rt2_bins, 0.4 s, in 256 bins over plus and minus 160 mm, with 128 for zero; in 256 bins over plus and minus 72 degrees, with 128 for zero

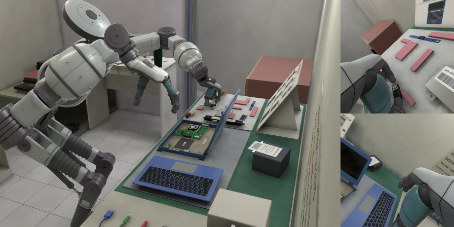R 560 -536 311, 1 0 -100, 97 -25 1, 119, tips 21 -14 152, 30 130 154, 6 130 155. L 777 174 14, -1 -2 -100, -59 -81 2, 26, tips 24 -26 133, 25 -90 135, 9 -54 93. Base. Camera 717 -1581 754, -9 91 -41, 100 10 -1

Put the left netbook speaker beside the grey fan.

0 128 128 128 128 128 128 0 128 128 128 128 128 128 128 128 128 128 128 127 128 128 128 211 128 124 128 129 131 128 128 128 128 128 128 128
